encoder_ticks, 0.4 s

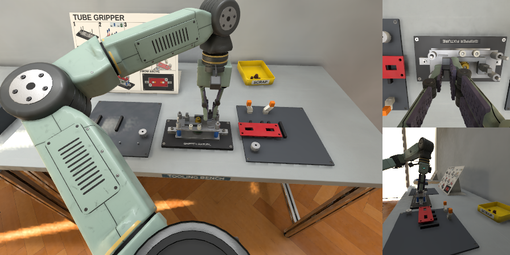R joints -50 108 75 106 61 104 120, 637 -52 957, -15 1 -99, 4 100 0, 11. Torso joints 591. Base. Camera 236 1 1320, 68 1 -73, 1 -100 0
1481,3278,2896,3254,2738,3228,3419,11,591,0,0,2048

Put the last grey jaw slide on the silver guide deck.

1462,3275,2886,3291,2765,3200,3408,7,591,0,0,2048
